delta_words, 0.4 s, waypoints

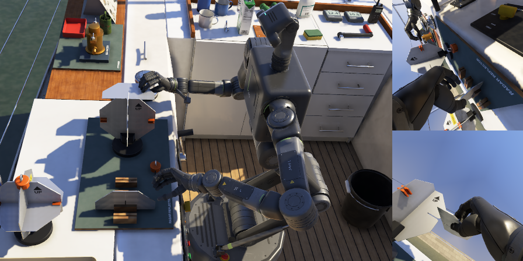R -89 1188 1449, -82 17 -54, -8 -98 -18, 0, tips 17 35 125, 21 46 116, 5 46 113, -11 44 113, -22 45 101. L 14 1260 986, -83 48 -28, 22 -18 -96, 40, tips 15 -19 125, 21 -74 125, 4 -74 125, -13 -75 122, -27 -77 109. Base. Camera 1359, 8 69 72, 99 -11 0

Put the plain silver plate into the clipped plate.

R right 6 near 69 tipaway 0t503538481i498487490m500488489r500500501l500500500 L right 0 close 1t500501500m500500500r500500500l500501500 B500500500
